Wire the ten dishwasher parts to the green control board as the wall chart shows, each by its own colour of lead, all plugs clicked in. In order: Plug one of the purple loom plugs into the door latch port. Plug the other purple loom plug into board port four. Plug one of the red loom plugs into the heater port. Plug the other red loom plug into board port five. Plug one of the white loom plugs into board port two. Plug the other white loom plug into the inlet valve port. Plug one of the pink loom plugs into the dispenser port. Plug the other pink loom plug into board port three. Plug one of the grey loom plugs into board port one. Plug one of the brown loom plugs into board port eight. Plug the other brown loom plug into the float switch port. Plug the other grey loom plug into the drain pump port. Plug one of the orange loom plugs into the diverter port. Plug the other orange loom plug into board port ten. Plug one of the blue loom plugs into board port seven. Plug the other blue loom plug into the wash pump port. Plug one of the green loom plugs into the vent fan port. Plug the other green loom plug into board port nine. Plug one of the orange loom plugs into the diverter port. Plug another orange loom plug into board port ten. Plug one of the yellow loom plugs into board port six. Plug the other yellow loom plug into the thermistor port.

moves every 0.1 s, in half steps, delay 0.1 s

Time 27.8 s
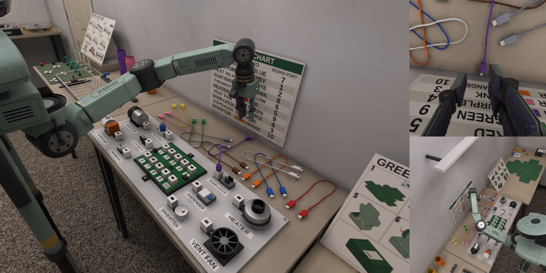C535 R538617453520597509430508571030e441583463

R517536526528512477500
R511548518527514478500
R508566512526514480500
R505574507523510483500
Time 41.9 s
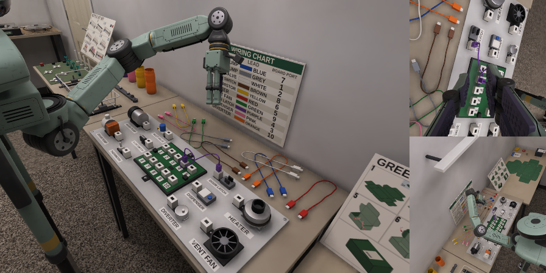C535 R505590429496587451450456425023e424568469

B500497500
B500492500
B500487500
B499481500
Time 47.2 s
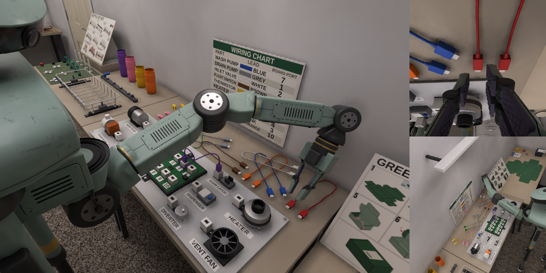C535 R566641373462588471559499419023e499584396

R502520501501500498500
R500508500
hold
R500502500500500500477
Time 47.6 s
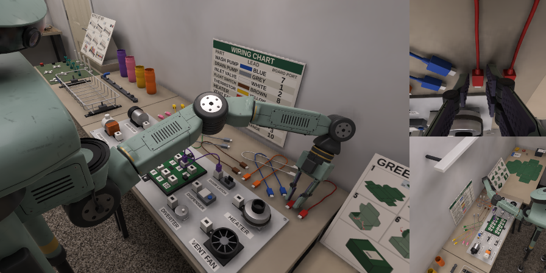C535 R566645373463588472559499419023e499585397

hold
hold
hold
hold
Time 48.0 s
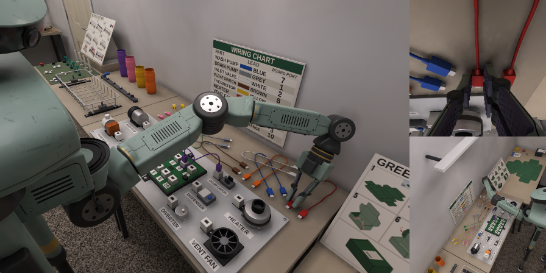C535 R566645373463588472559499419015e499585397

hold
R500494500501500498500
R498460499508500491500
R497428497514500481500
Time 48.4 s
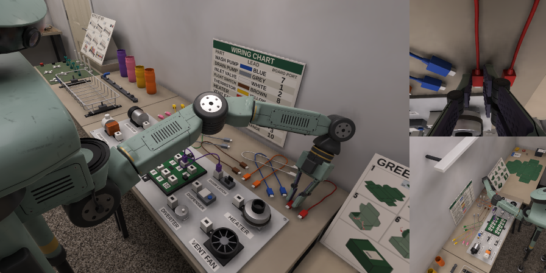C535 R566645373463589472559500419015e498583397

R497438497512500484500
hold
R502502501
hold
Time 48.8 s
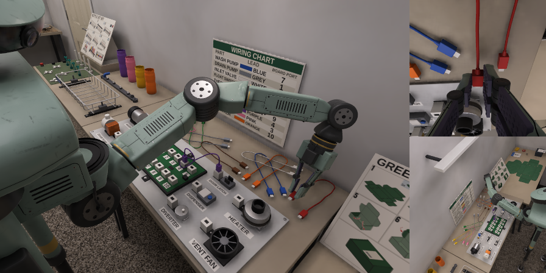C535 R565635373471593478559500419015e494576398

hold
R496488499509500487500
R493478496520500475500e453460526
R491468495526500467500e447464533
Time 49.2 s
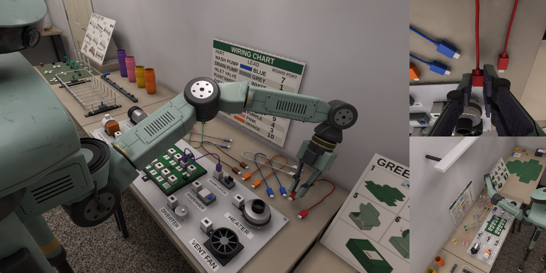C535 R565634373476595482559500419015e489572401

R491470495526498467500e450480536
R493472496525498469500e457490534
R491472495522498469500e461498532
R491472495522500469500e466504529
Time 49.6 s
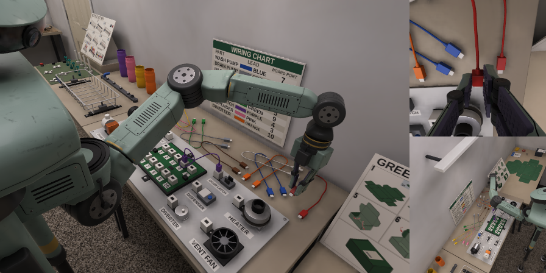C535 R563629372496600499560501420015e482569406

R491474495525500469500e471512527
R493476496525498469500e480518523
R493476496525498469500e486524522
R493476496525498469500e490526520
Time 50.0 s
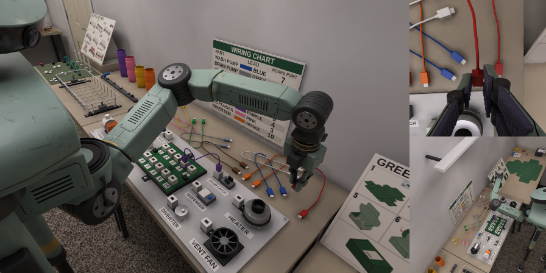C535 R562623371519597516561501421015e476571412

R493476496525498469500e488510514
R491478495525500469500e486502509
R488478495525500469500e492508509
R486480495523498467500e491504508
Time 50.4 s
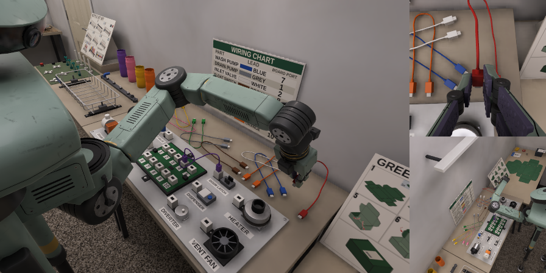C535 R560618370542584534562501421015e473574415

R483480495523498467500e487488502
R480484493523500467500
R477488493525500469500
R476492494525498469500e500486494
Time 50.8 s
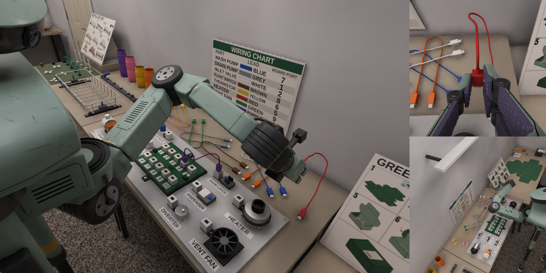C535 R556614368560565547562500422015e470571415

R476494494522498469500e511510499
R483498495514500481500e513520503
hold
hold
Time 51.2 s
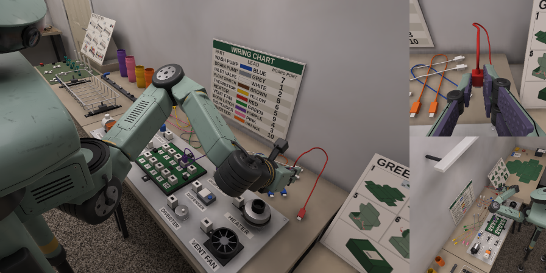C535 R552613367569547555562499422015e472573415

hold
hold
B497503500
B489509500
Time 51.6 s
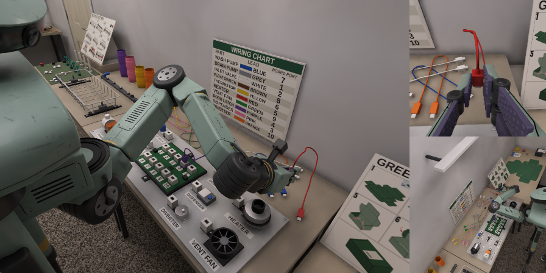C535 R552613367569547555562500422015e472573415

B478519500
R497496500500500497500 B468528500
R497496500 B461534500
B459535500
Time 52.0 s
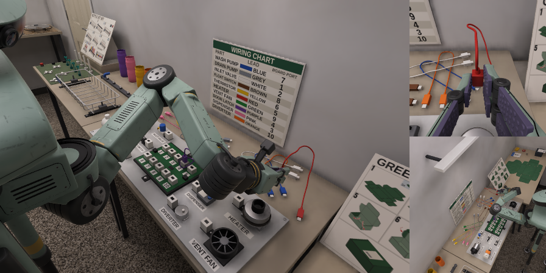C535 R542613367569547555563499422015e462573415

B461533500
B468528500
B477520500
B489510500
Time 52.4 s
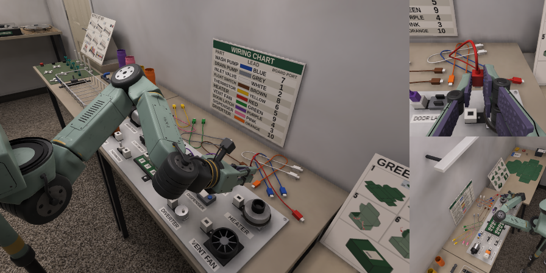C535 R519612367570546555562499422015e438573415

hold
hold
hold
hold
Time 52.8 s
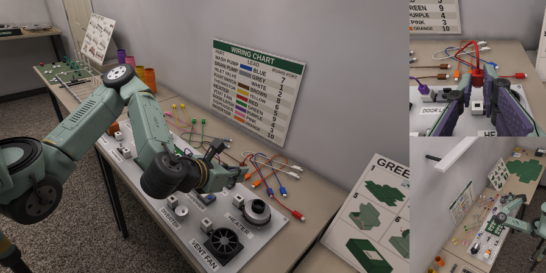C535 R518613367569547555563499422015e437573415

hold
hold
hold
hold
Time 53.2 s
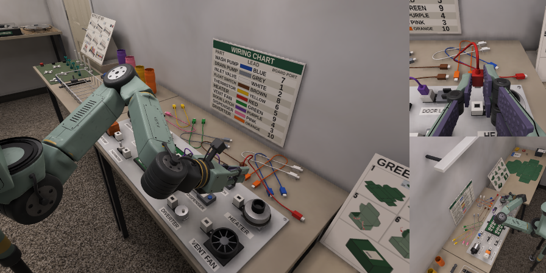C535 R517613367569547555563499422015e437573415

R502536501
R504572501
R504594501502500501500
R503590500
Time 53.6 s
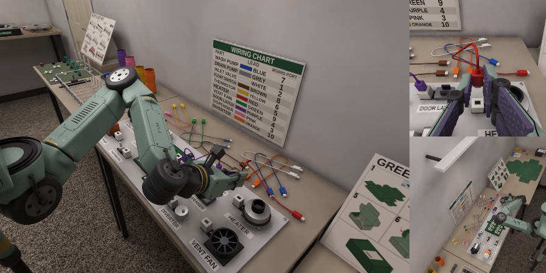C535 R518622368569546555563499422015e441578415

R500562500
R500528500
R500512500
R500510500
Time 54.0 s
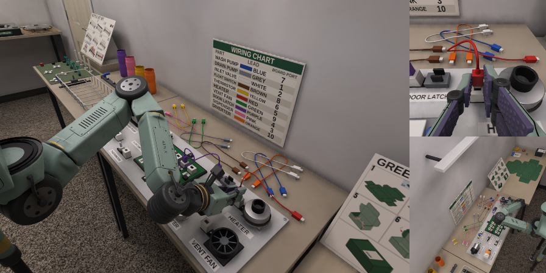C535 R518633368569546555563500422015e443582415

R500512500499500502500
R500516500497500503500
R502520501496500505500
R502524501495500506500
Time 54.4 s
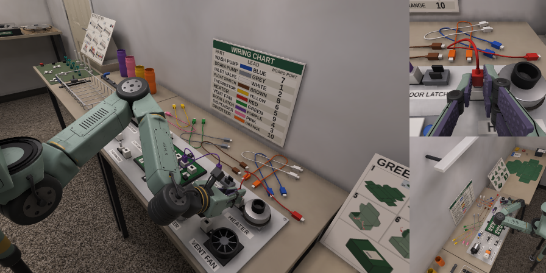C535 R518635368569547555563499422015e444583415

R502524501
hold
hold
R502506501498500506510
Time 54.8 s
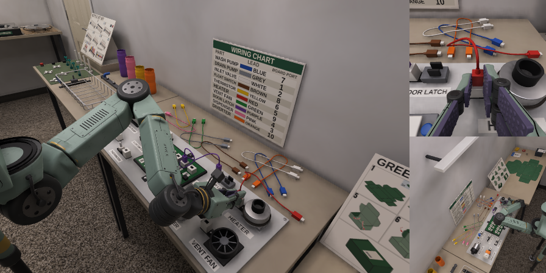C535 R518636368568548555563499422015e444584415

R502500501498500506511
R502492501
hold
hold
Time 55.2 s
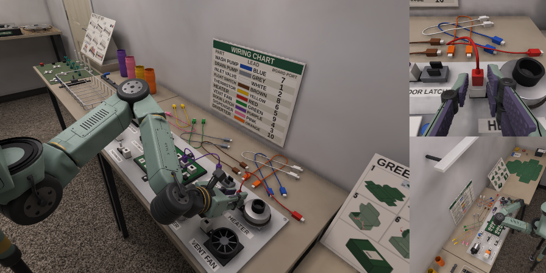C535 R518636368567550554563500422026e443584415

R495498496
R470478476
R446456458497500500504e505474488
R455430466485502502500e475476510
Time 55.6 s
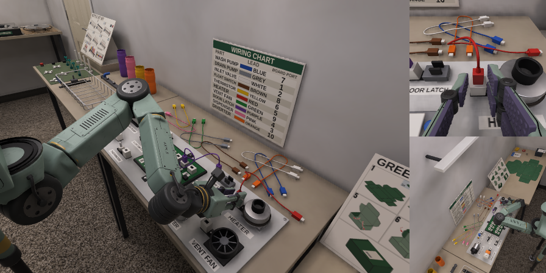C535 R516635366567550554563500422026e444583415

R482412487472506507500
R507408504464506511500
R524412506461506511500
R548436503461504511500
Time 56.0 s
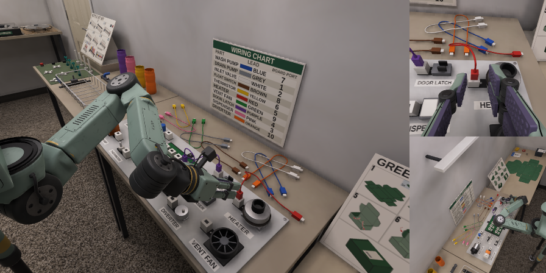C535 R511618362566561543561489421030e435581419

R575460502463504512500
R589484499464504514500
R596494499464504514500
R594498500464502514500
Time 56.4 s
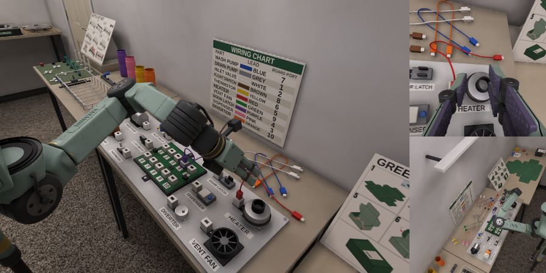C535 R527609362560578520561473425030e439587419

R595498501464502514500
R594498500463502515500
R594502500464500516500
R588518500466500518500
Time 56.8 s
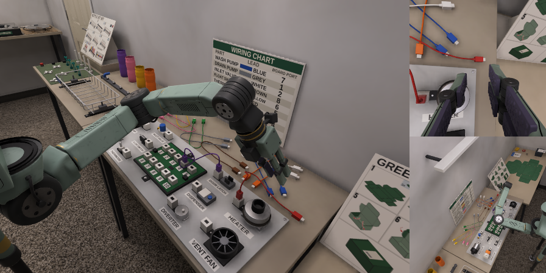C535 R546608363550586497564461433030e451592412

R579540501466500518500
R557566502467500519500
R534582503469500520500
R521596503473500519500e518568486
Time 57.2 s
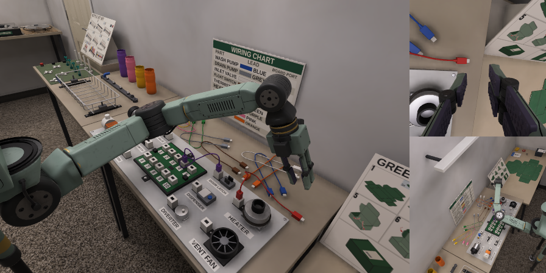C535 R560618363538590476569456443030e460600406

R519598503476494516500
R513566501474466520500
R504522501472434526500
R500498500471416530500
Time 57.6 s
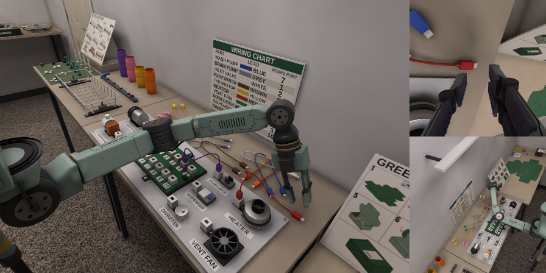C535 R563633363530588464579456457030e462609404

R497498500471414533500
R500502500470414535500
R500500500468414533500
R500500500469416532500e497506503
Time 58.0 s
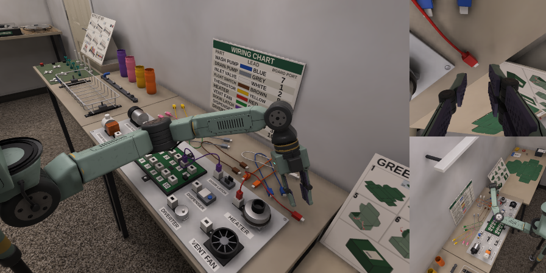C535 R563633363532588464595474519030e461609405

R500500500472420532500
R500500500482448521500
R500500500
R500500500499496502500
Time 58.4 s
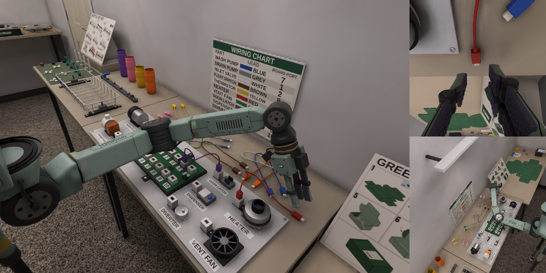C535 R563633363533587464574500568030e460610406

hold
hold
R500534497502500501500
R498566496505498504500
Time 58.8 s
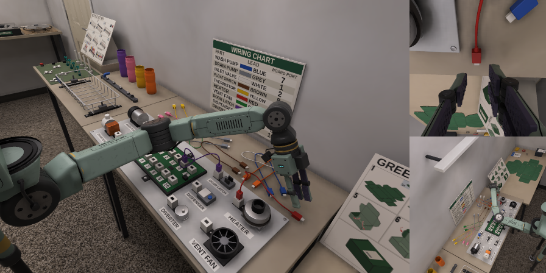C535 R563633363533587465573500568030e460611406

R498570496
R501544498
R500520500
hold
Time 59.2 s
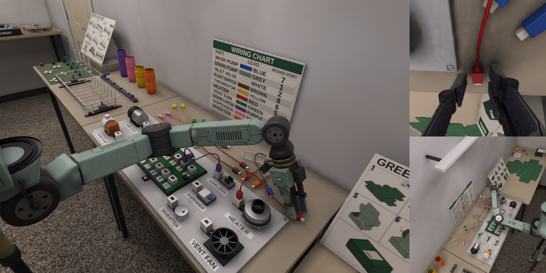C535 R563645362532589466573500569030e459615406

R499504502
R499504502500500500470
hold
hold
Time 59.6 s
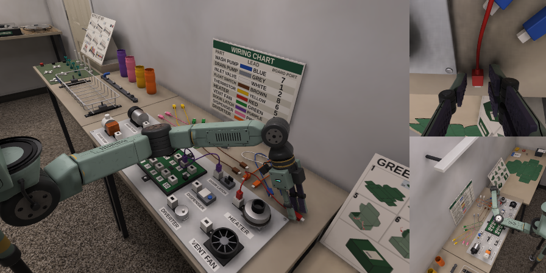C535 R563645362532589467573499569030e459615406

hold
hold
hold
R500496497500500503500
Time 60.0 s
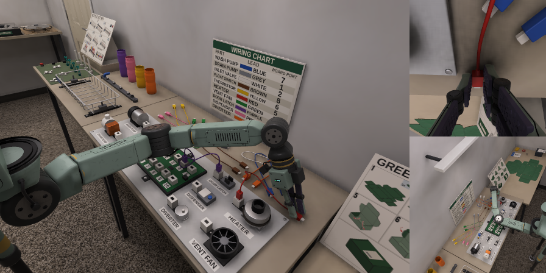C535 R563645363532589467573499569015e459616406

R501464496509500511500
R503432497517500517500
R503436497515500513500
R501474498
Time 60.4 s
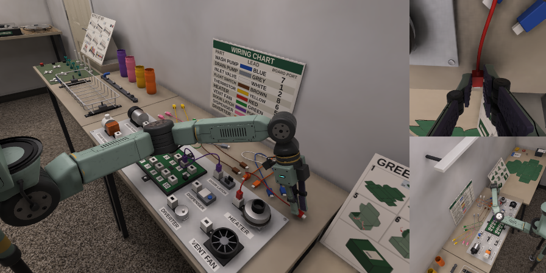C535 R563639362526592472573500569015e463608402

hold
hold
hold
hold
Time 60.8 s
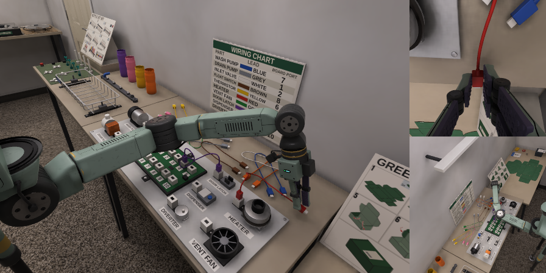C535 R563636362524594474573500569015e465605400

R500500500509534489500
R500500500517568480500
R500500500521584476500
R500500500523588477500e500506497
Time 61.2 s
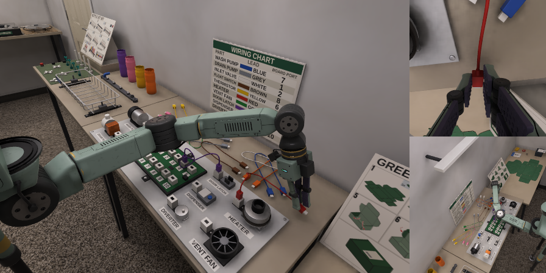C535 R563636362524593474589488543015e465605400

R500500500523586477500
R499492502523580477500
R491456508527556476500
R482416514530530475500
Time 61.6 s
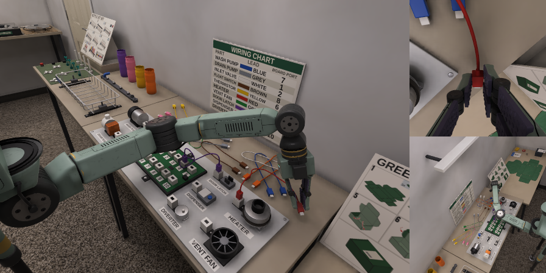C535 R563635362524594475596473490015e465605400

R478390516530516475500
R478388516530514478500
R478394516531512480500
R477394517533512481500e475438507
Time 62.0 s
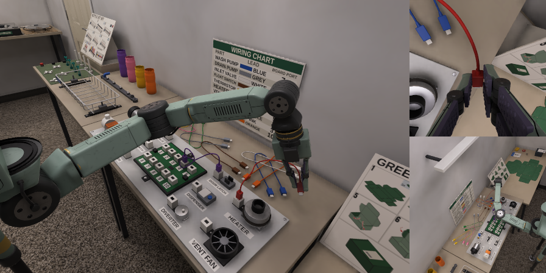C535 R559616365537592489586462467015e460593404

R474398520533512481500e475446507
R466404529534512482500e464446514
R451436547533510484500
R433464567536510484500
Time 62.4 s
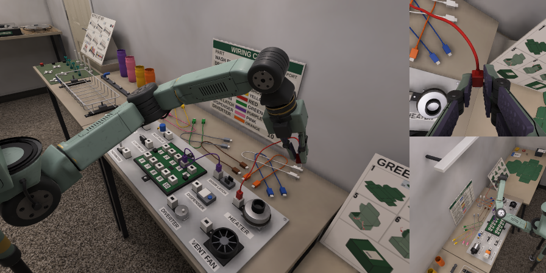C535 R552593371551586510576461449015e450579409

R425490576536510486500
R423502579536510489500
R424514577536508489500
R429522571535506491500
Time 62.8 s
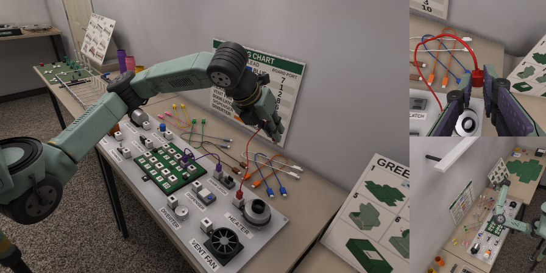C535 R537590386560575527568469434015e430579421

R456516544521504494500
hold
R500502500502500501500
hold
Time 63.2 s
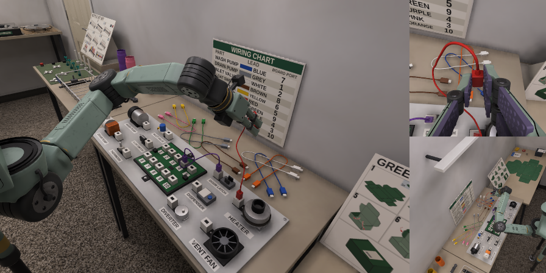C535 R529593394564569534565475429015e422581425

R500500500
hold
B495505500
B487513500
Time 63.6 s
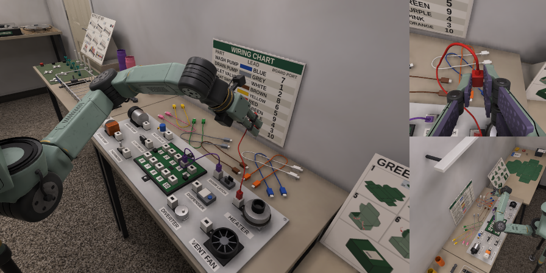C535 R529593393563569535566475429015e422580424

B477523500
B469531500
B463536500
B462538499
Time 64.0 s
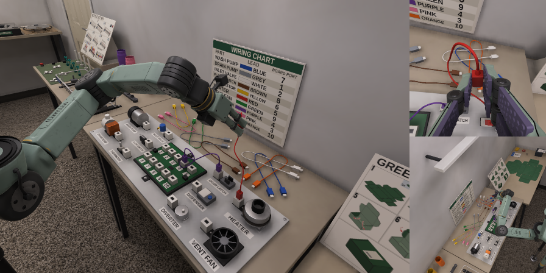C535 R515593394563569535566475429015e411580425

B463537499
B466534500
B470530500
B478522500
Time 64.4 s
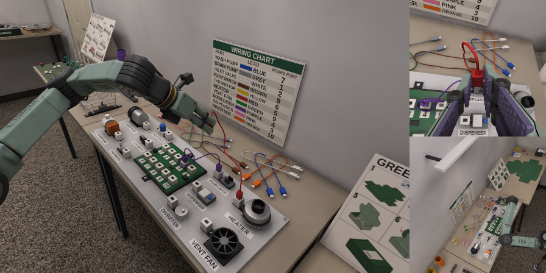C535 R491593396564569535566475429015e385580427

B487513500
R504504501
hold
hold
